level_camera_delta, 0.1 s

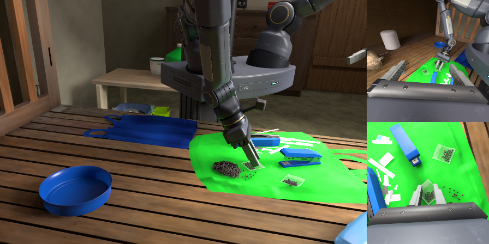R 218 404 726, 52 84 -14, -25 0 -97, 27. L 517 128 787, -85 24 -47, -47 7 88, 110. Camera 427, 1 38 93, 100 -3 0

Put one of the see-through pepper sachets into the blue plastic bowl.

R500506500501500499495 L500500500500500500500
